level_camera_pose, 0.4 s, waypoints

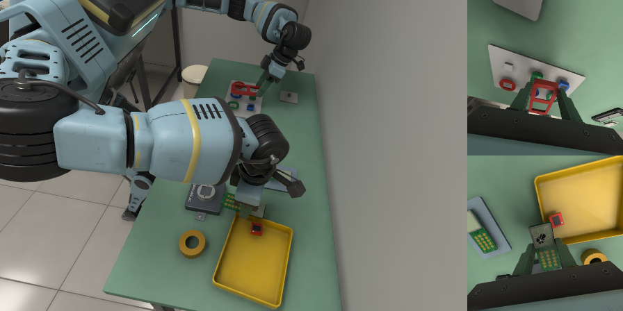R 75 491 287, 1 100 0, -29 0 -96, 41. L 136 482 757, -37 93 3, -6 1 -100, 50. Base. Camera 1313, 6 75 66, 100 -9 0
R519623322501600500471500404041 L534621439463593503494501400050 B500500500

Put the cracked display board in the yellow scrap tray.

R527626304501600500473500404038 L534621439463593503494501400044
